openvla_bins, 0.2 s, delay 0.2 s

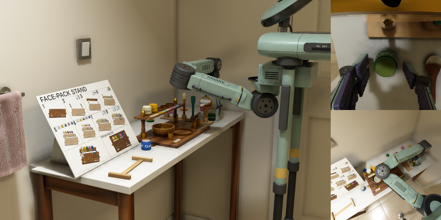R 238 11 2149, 0 98 22, -88 -10 46, 58. Base. Camera 1324, 0 -98 -22

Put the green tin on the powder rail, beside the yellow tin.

128 128 128 128 128 128 123 128 128 128
